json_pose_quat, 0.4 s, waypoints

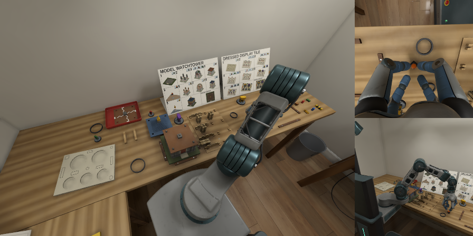R 269 -543 59, 0 0 -100, 80 59 0, 32, tips 0 -25 157, 25 0 158, 0 26 157, -26 0 157. Base. Camera 8 127 705, 57 -30 -76, -46 -89 0
{"arm": {"position": [0.269, -0.543, 0.059], "rotation": [0.003, -0.450, -0.893, -0.001], "gripper": 0.032, "thumb": [0.000, -0.025, 0.157], "index": [0.025, 0.000, 0.158], "middle": [0.000, 0.026, 0.157], "ring": [-0.026, 0.000, 0.157]}, "base": [0.000, 0.000, 0.000]}

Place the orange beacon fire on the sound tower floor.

{"arm": {"position": [0.269, -0.543, 0.053], "rotation": [0.001, -0.450, -0.893, -0.001], "gripper": 0.030, "thumb": [0.000, -0.023, 0.157], "index": [0.023, 0.000, 0.158], "middle": [0.000, 0.023, 0.157], "ring": [-0.024, 0.000, 0.157]}}
